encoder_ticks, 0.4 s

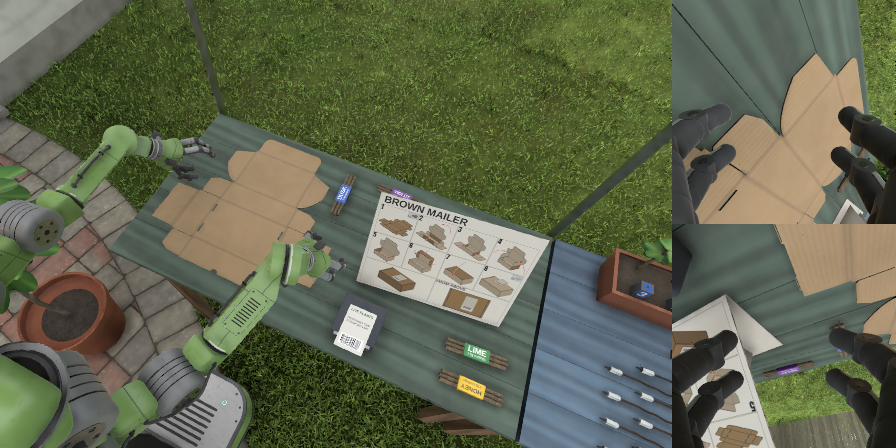R joints 20 -23 74 63 33 -95 -58, 578 -354 158, 55 -11 -83, 35 93 10, 69, tips 18 -43 147, 18 43 146, -18 43 146, -18 -43 147. L joints 6 15 56 16 49 -68 148, 730 157 85, 54 -38 -76, 62 -43 66, 82, tips 18 49 147, 18 -48 147, -18 -48 147, -18 48 147. Torso joints 787. Base. Camera 201 -523 1079, 45 17 -88, 42 -91 3
2272,1782,2892,2759,2429,964,1385,69,18,-43,147,18,43,146,-18,43,146,-18,-43,147,2118,2218,2685,2229,2610,1278,3727,82,18,49,147,18,-48,147,-18,-48,147,-18,48,147,787,0,0,2048

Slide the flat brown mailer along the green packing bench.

2199,1889,2797,2630,2423,1142,1268,70,18,-43,147,18,43,146,-18,43,146,-18,-43,147,2116,2230,2639,2232,2609,1311,3699,82,18,49,147,18,-49,147,-18,-48,147,-18,48,147,787,0,0,2048
